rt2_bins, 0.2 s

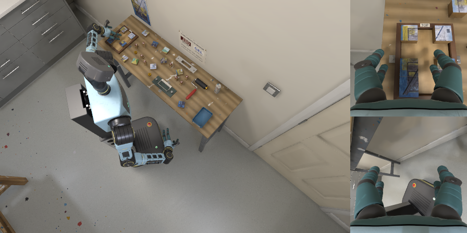R 300 -174 692, 33 77 -54, 36 -63 -69, 112, tips 19 -66 131, 19 66 131, -19 66 131, -19 -66 131. L 133 755 881, 55 30 -78, 47 -88 0, 99, tips 19 58 132, 19 -57 132, -19 -56 132, -19 57 132. Base. Camera 285 -584 2324, 6 32 -95, 95 -32 -5

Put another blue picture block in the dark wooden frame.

0 128 128 128 128 128 128 0 128 128 128 128 128 128 128 128 128 128 128 128 141 117 146 128 128 142 4 128 128 128 128 128 128 128 128 128 128 128 128 128 128 128
